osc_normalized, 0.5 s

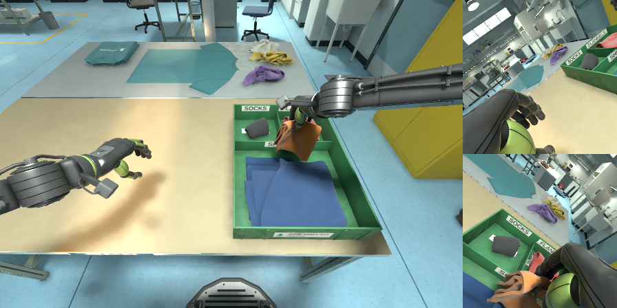R 561 -202 1029, 11 0 -99, 99 -1 11, 6, tips 13 40 123, 21 60 126, 4 61 126, -13 54 122, -28 56 109. L 421 244 1011, 30 -16 -94, -91 24 -34, 40, tips 15 -19 124, 21 -74 125, 4 -75 125, -13 -75 122, -28 -77 109. Base. Head 0 50. Camera 100 -5 1439, 64 0 -77, 0 -100 0

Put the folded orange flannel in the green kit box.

[-0.018, 0.044, 0.017, -0.008, -0.004, 0.000, 1.00, 0.000, 0.000, 0.000, 0.000, 0.000, 0.000, 0.000, 0.000, 0.000, 0.000, 0.000, 0.000, 0.000, 0.000, 0.000, -0.017, 0.043, -0.004, -0.011, -0.004, 0.000, 0.16, 0.000, 0.000, 0.000, 0.000, 0.000, 0.000, 0.000, 0.000, 0.000, 0.000, 0.000, 0.000, 0.000, 0.000, 0.000, 0.078, -0.198, 0.002, 0.000, 0.000]
